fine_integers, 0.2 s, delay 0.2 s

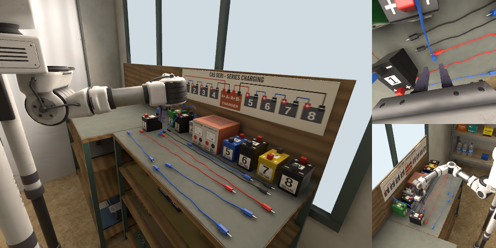R 712 185 97, -17 2 -99, -11 -99 0, 25. Base. Camera 236 -636 410, 59 74 -33, 79 -61 4
71160,18541,9741,-31138,1785,2671,2545,0,0,0

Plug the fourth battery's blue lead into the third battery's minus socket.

71341,18538,8564,-31088,1083,3378,2545,12,6,1
